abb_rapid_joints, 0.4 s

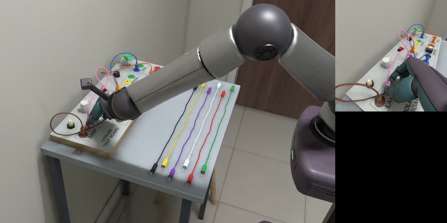R joints -36 57 -26 82 -50 30 154, 713 98 878, 55 13 -83, 25 -97 2, 0, tips 16 36 124, 16 58 125, 7 45 64, -10 43 57, -22 41 52. Torso joints 670. Base. Camera 288 787 1534, 22 -76 -61, -94 -32 7
MoveAbsJ [-36.2,57.4,-26.0,81.6,-50.3,29.5,154.5], vmax, fine, tool0;
g_MoveTo 0.1;
Set_thumb [15.7,36.4,123.8];
Set_index [16.0,58.2,125.3];
Set_middle [6.9,44.8,64.0];
Set_ring [-10.2,42.5,57.0];
Set_little [-21.9,41.2,51.8];
Set_torso [670.0];
Set_base [0.0,0.0,0.0];

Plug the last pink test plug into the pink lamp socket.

MoveAbsJ [-36.2,58.1,-26.0,81.3,-50.2,29.3,154.8], vmax, fine, tool0;
g_MoveTo 0.0;
Set_thumb [17.1,51.7,118.6];
Set_index [18.5,42.5,119.1];
Set_middle [6.9,44.8,63.1];
Set_ring [-10.3,42.6,56.4];
Set_little [-21.7,41.8,51.3];
Set_base [-0.2,0.1,0.0];
